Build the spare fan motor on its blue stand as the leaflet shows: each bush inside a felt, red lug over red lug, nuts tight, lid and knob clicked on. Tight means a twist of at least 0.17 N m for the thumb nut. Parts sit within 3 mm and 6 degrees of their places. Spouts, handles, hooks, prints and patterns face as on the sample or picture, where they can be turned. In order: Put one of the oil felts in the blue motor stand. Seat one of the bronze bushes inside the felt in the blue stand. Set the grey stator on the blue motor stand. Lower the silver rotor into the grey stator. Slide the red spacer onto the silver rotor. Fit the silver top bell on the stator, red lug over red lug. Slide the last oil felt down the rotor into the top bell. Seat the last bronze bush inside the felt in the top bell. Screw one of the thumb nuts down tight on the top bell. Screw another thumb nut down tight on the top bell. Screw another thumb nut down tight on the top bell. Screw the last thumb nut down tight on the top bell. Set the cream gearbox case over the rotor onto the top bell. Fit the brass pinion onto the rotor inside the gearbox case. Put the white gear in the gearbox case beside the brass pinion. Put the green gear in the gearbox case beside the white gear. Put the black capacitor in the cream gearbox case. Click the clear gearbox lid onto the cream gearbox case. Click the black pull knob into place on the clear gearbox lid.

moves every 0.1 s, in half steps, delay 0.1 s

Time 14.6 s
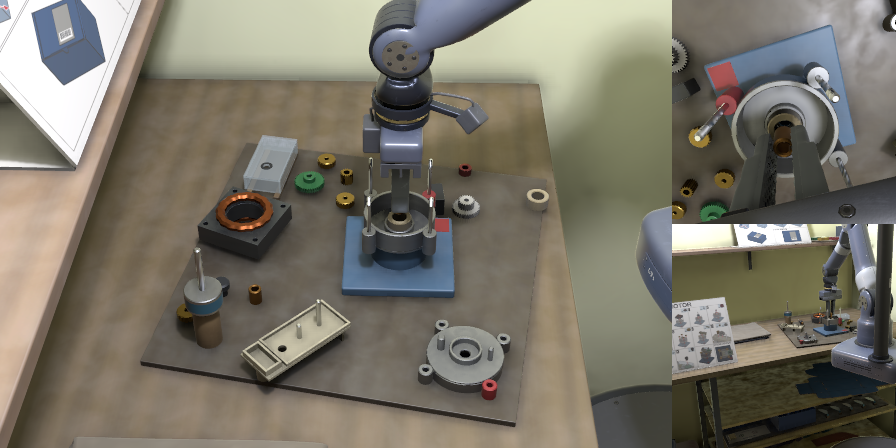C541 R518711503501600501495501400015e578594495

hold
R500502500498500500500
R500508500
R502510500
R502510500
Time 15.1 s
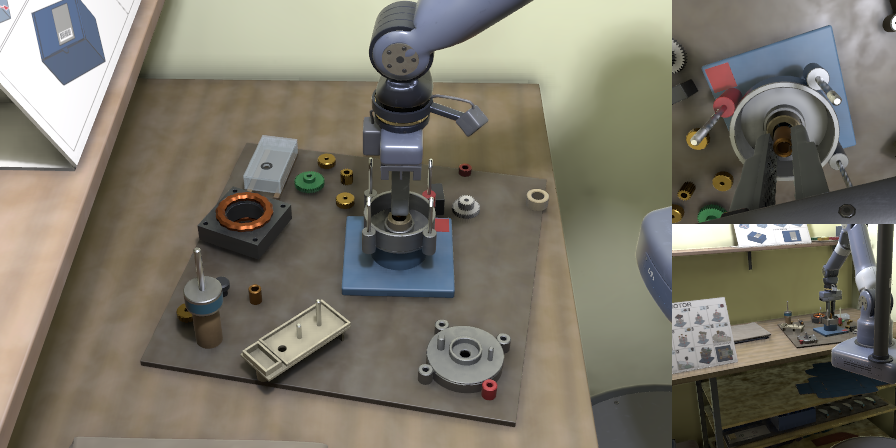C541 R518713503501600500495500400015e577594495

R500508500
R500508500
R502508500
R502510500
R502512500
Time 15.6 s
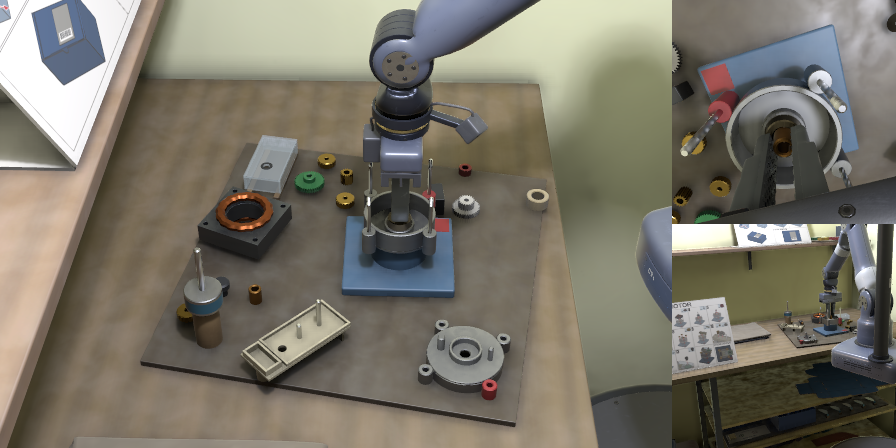C541 R518715503501600500495500400015e576595495

R502512500
R502512500
R502512500
hold
hold
R502504500
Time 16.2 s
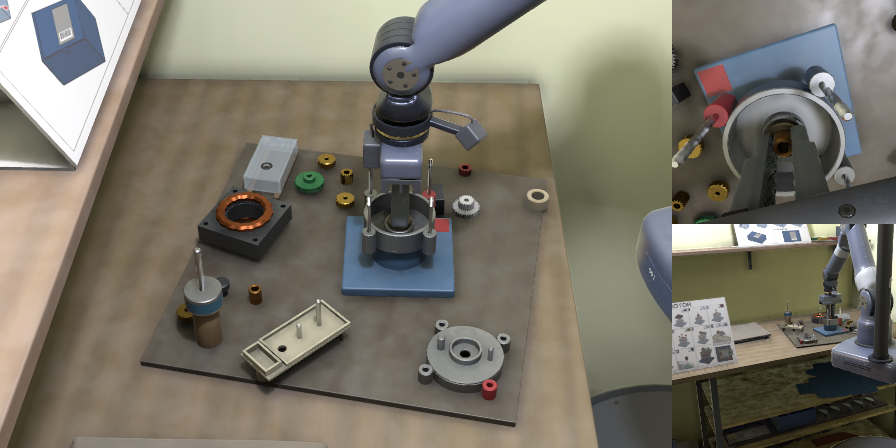C541 R518717503501600500495500400015e575596495

R502500500500500500510
hold
hold
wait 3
R502494500
R502488500500500500476
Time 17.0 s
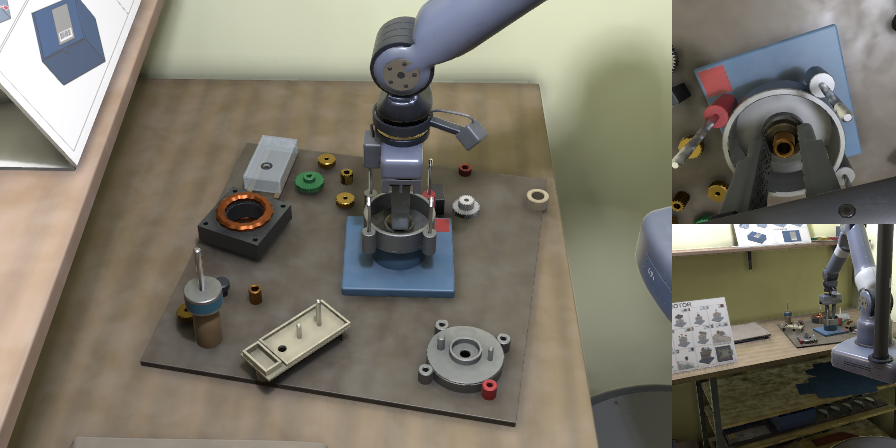C541 R518717503501600500495500400024e575596495

R500490500
hold
hold
hold
R500504500
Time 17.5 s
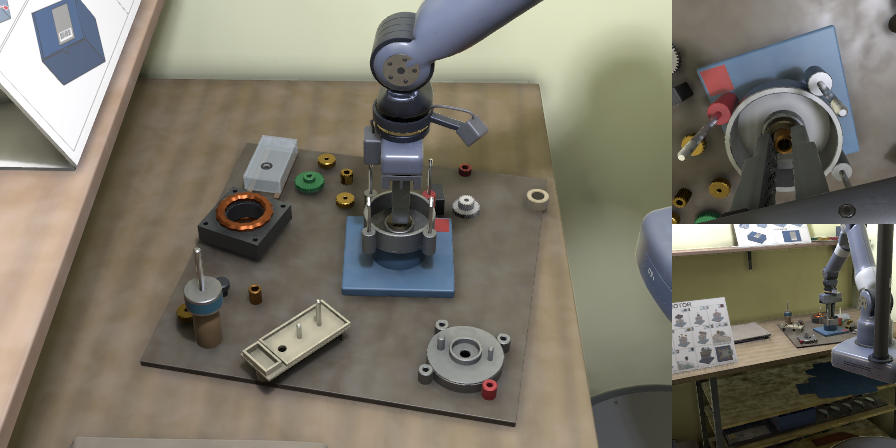C541 R518715503501600500495500400014e576595495

R500508500
R500512500
R502512500
R502508500
hold
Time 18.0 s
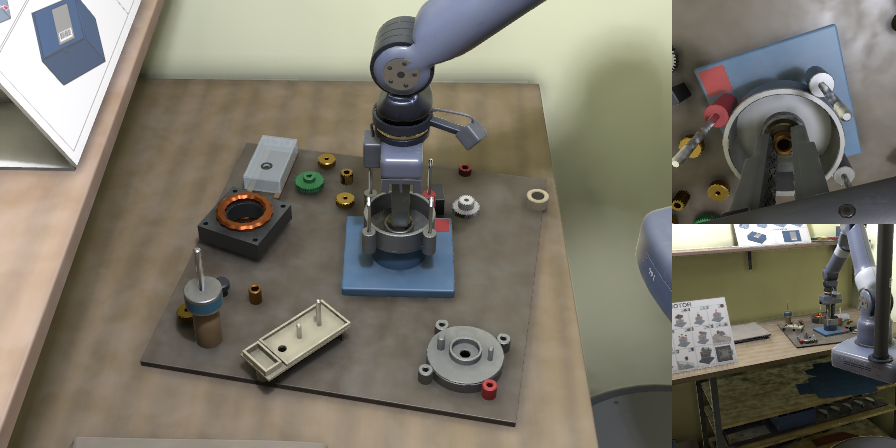C541 R518717503500600500495500400014e575596495

hold
R502504500
R502500500500500498510
hold
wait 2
R500496502
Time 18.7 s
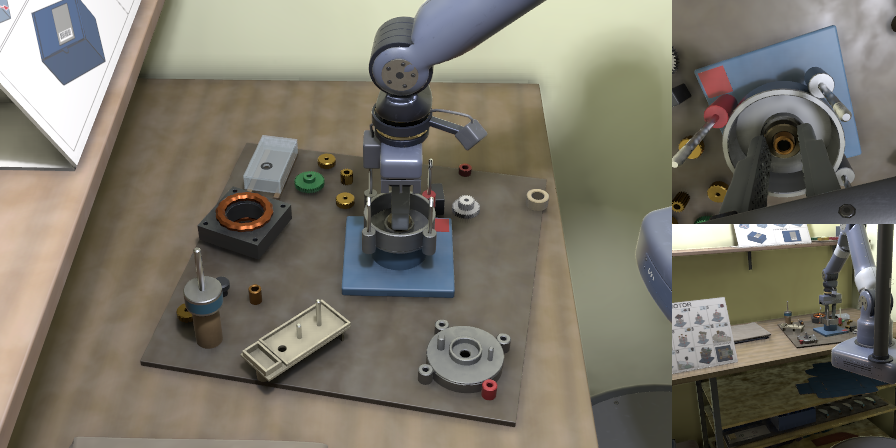C541 R518717503501600500495500400024e575596495

R500484502
R498466500
R492442503498502500500
R484426505498504500540
R471430508500506500540
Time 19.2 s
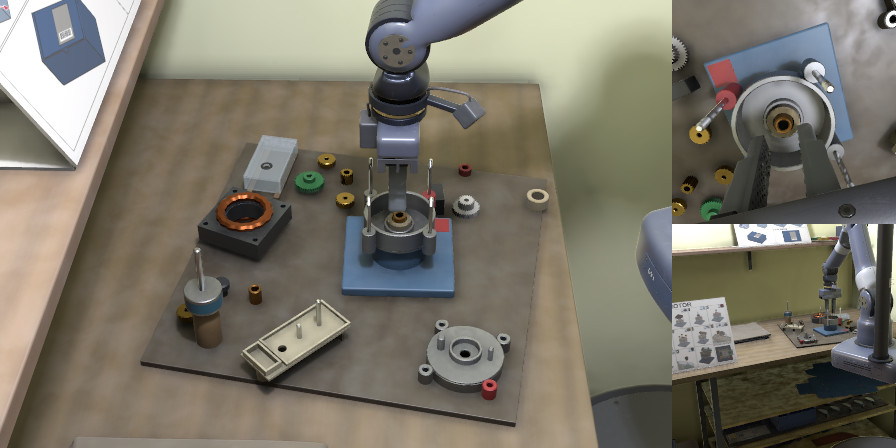C541 R516707503501600500494500400025e578594495

R459448509502510500540
R445472515500514500540
R435492517500516500540
R435510517500514500540
R441522515500514502540
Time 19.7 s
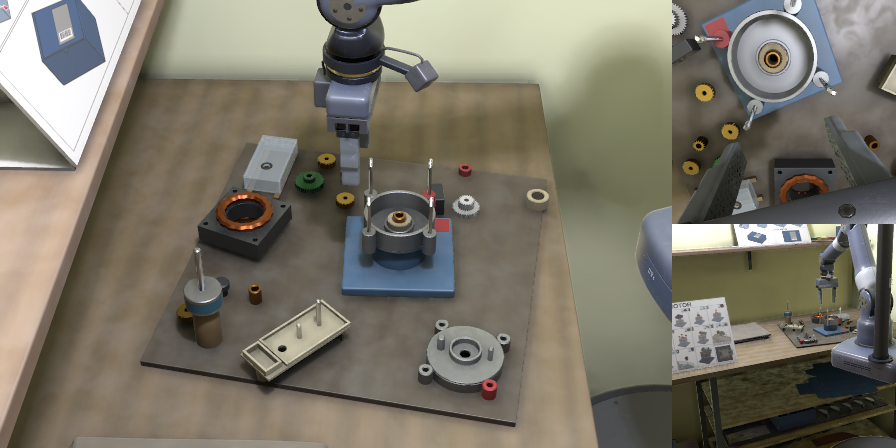C541 R502698507501600500483500401070e575596496

R429536520500518502500
R416546523500520500500
R406552524500522500500
R408550524500522502500
R421544520500518502500
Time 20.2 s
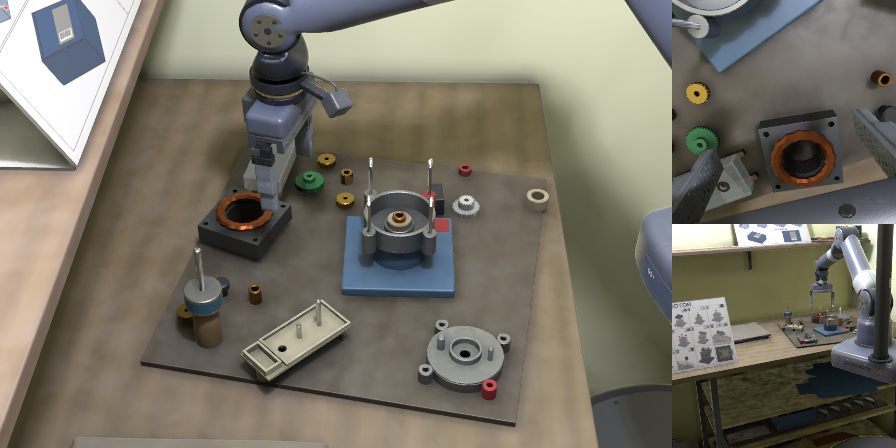C541 R480710512502600500465500406105e557612499

R435540517500516502500
R461532511500510502500
R484526505
R496514500
hold
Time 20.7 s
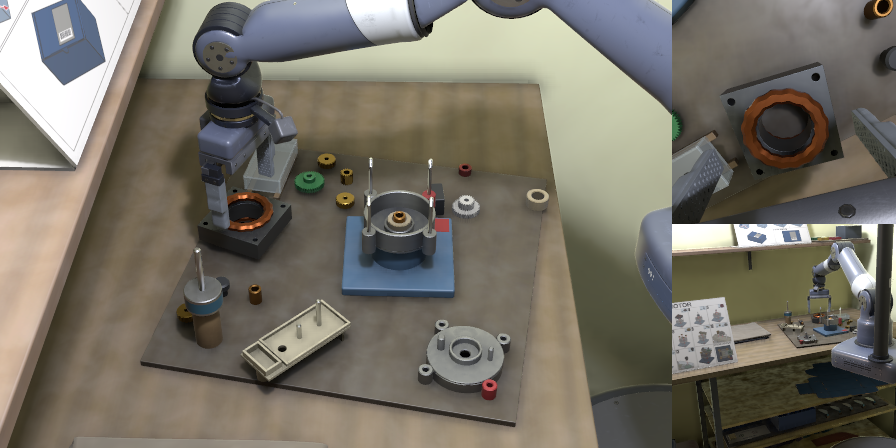C541 R468720515501600500456500410105e545628502

hold
hold
hold
R502510500
R502524502500502500500
R502540502
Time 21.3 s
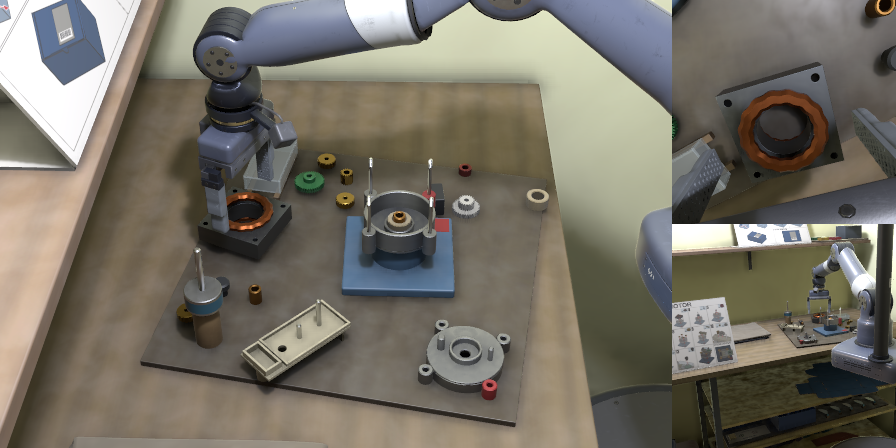C541 R468722515501600500456500410105e545629502

R500544502
R502538500
R502526500
R502512500
hold
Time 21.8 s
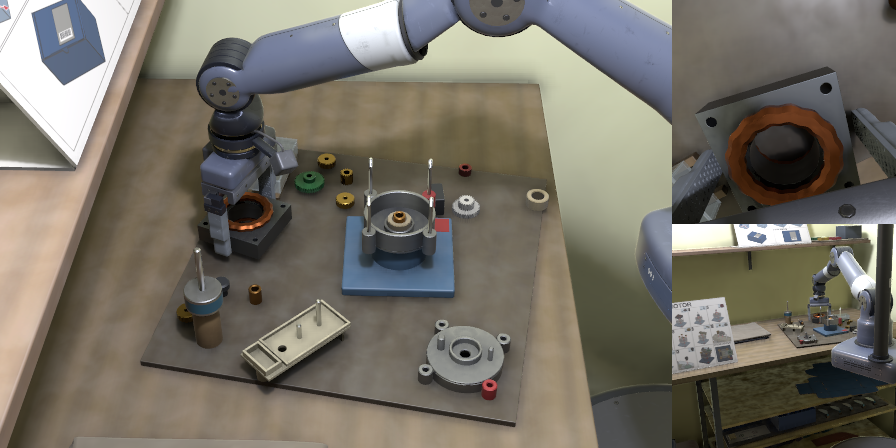C541 R468731516501600500456500410105e542634503

hold
R502498500502500500460
R502498500502500500460
R502498500500500500460
R502498500500500500460
R502498500500500500490
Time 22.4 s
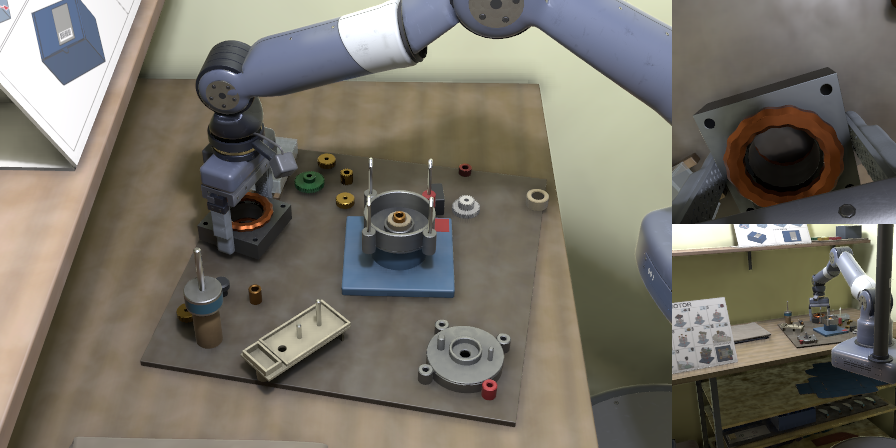C541 R468732515501600501456501410090e542634503

R502498500500500500490
R502498500500500500490
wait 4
R504480500
R510458499500498502500
R530428494500492502500
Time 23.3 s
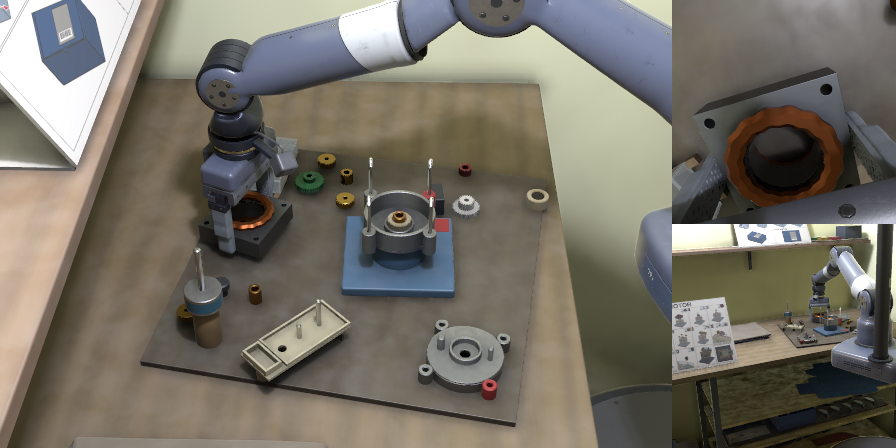C541 R468730515501600501456501410090e542634502

R553402486500488500500
R571392480500484500500
R579396480500482500500
R581402479500482500500
R573410480500484500500
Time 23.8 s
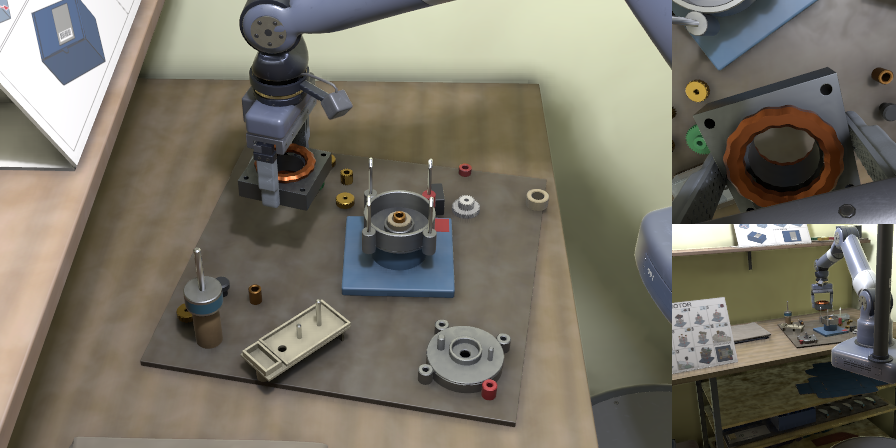C541 R484706511501600501468501405090e557611499

R561430485500486500500
R551454488500488500500
R559474485500486500500
R575488480500484500500
R584498477500482500500
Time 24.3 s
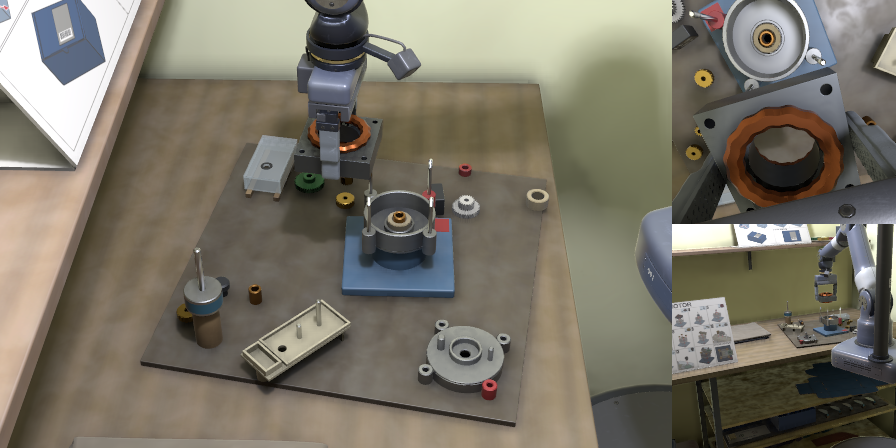C541 R501694507500600501482501402090e574596496

R583502479500480498500
R563506485500484498500
R537508491500492500500
R518504497
R506498500
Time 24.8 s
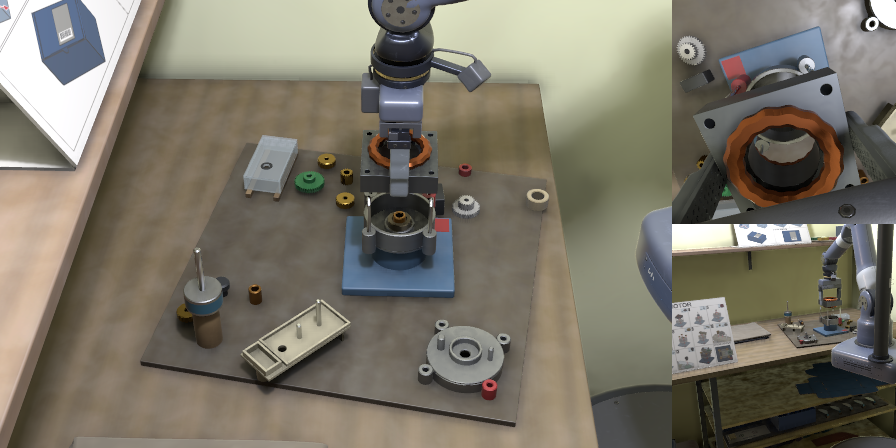C541 R517697502501600501495501400090e586590493

hold
hold
hold
R500498502
R500502504498500500500
R500504504
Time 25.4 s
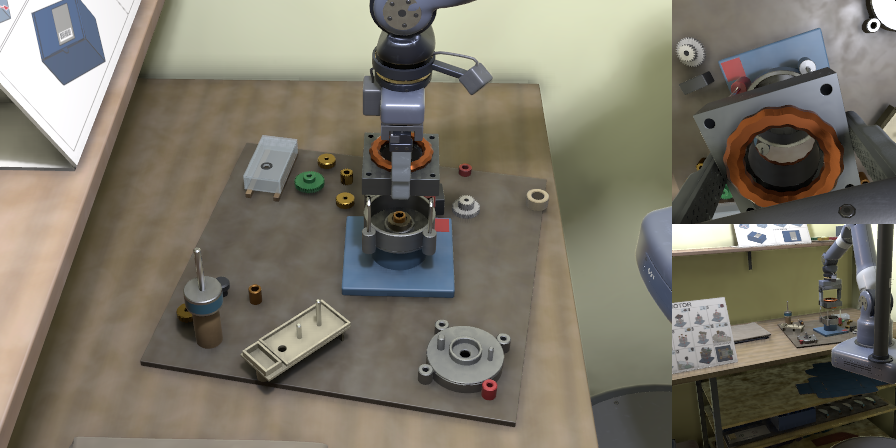C541 R517698503501600501495501400090e586590493

R500504502
R502504500
R502504500
R502504500
R502504500
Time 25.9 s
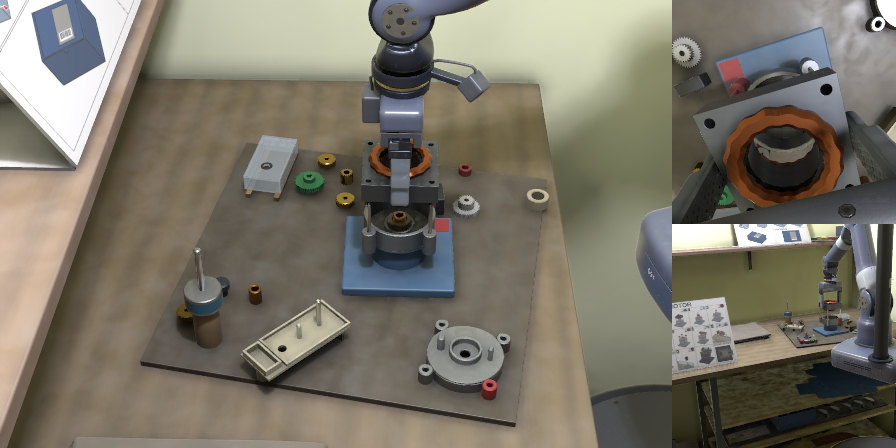C541 R517701503501600500495500400090e584591494

R502504500
R502504500
R502504500
R502506500
R502506500
